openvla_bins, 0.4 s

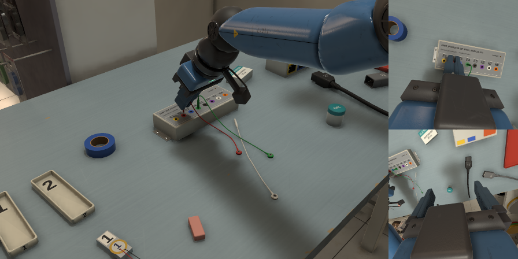R 269 -335 847, 0 83 56, 81 -33 48, 94. L -22 -62 821, -37 47 80, 73 -39 56, 4. Camera 486, 0 -83 -56

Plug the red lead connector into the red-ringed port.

128 128 128 128 128 128 255 128 130 129 128 128 128 1
